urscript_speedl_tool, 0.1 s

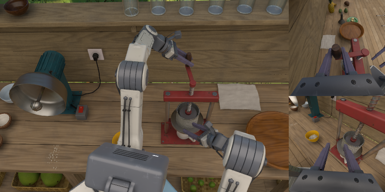R 158 1001 583, -51 53 68, 80 0 60, 44. L 166 817 818, 76 65 2, 3 0 -100, 27. Camera 1292, -4 79 61, 100 5 0

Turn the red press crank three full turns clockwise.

speedl(in_tool([0.001, -0.001, 0.002, 0.00, 0.00, 0.00]), a=5) # right
rq_move(116) # right
speedl(in_tool([0.007, -0.002, 0.006, 0.00, 0.00, 0.00]), a=5) # left
rq_move(200) # left
